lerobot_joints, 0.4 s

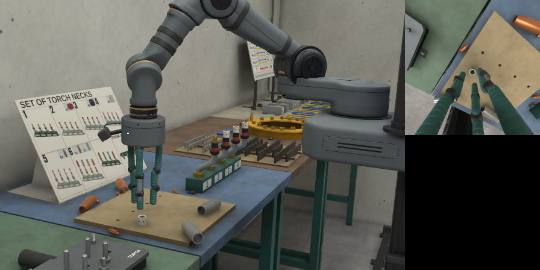R joints 5 -52 51 94 -11 41 139, 493 284 61, 0 -1 -100, 98 -21 0, 36. Torso joints 887. Base. Camera -125 1324 475, 40 -89 -21, -91 -42 3
{"j1.pos": 5.0, "j2.pos": -52.3, "j3.pos": 50.8, "j4.pos": 94.1, "j5.pos": -11.3, "j6.pos": 40.9, "j7.pos": 139.3, "grip.pos": 28, "t1.pos": 887.1, "forward.pos": 0.0, "left.pos": 0.0, "turn_left.pos": 0.0}

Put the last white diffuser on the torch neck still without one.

{"j1.pos": 5.0, "j2.pos": -52.2, "j3.pos": 53.2, "j4.pos": 93.5, "j5.pos": -10.7, "j6.pos": 38.7, "j7.pos": 139.7, "grip.pos": 28, "t1.pos": 887.1, "forward.pos": 0.0, "left.pos": 0.0, "turn_left.pos": 0.0}
